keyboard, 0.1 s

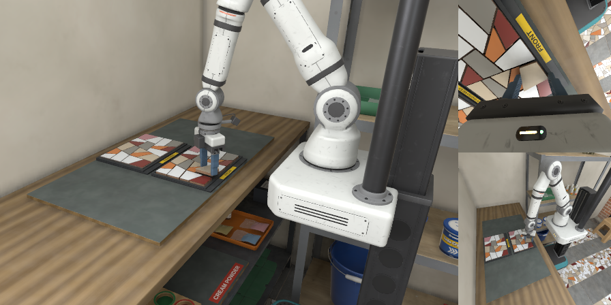R -45 522 1066, 0 100 1, 53 1 -85, 55. Base. Camera 573, 1 40 92, 100 -4 0

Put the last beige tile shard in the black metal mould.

> d1 f3 s1 x6
